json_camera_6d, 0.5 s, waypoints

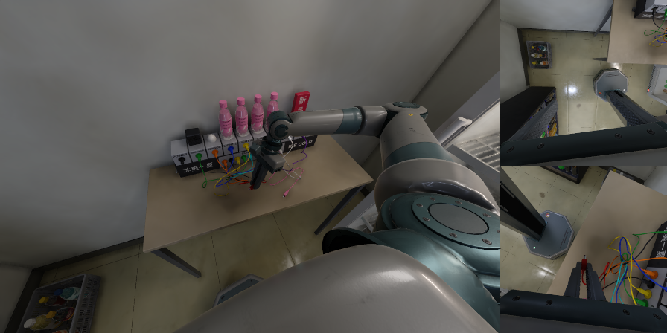R 19 69 661, -27 75 60, -58 -62 52, 12. L -583 97 151, 8 71 70, 88 -38 28, 128. Base. Head -27 50. Camera 684, 0 -65 -76
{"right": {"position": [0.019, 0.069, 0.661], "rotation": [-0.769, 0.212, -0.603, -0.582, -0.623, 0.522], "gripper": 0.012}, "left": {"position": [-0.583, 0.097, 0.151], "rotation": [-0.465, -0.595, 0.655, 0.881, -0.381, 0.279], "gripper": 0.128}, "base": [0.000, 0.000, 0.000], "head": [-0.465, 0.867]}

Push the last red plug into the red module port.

{"right": {"position": [0.059, -0.006, 0.691], "rotation": [-0.878, -0.478, -0.019, 0.373, -0.709, 0.599], "gripper": 0.000}, "left": {"position": [-0.583, 0.097, 0.151], "rotation": [-0.465, -0.595, 0.656, 0.882, -0.381, 0.279], "gripper": 0.128}, "base": [0.000, 0.000, 0.000], "head": [-0.464, 0.867]}
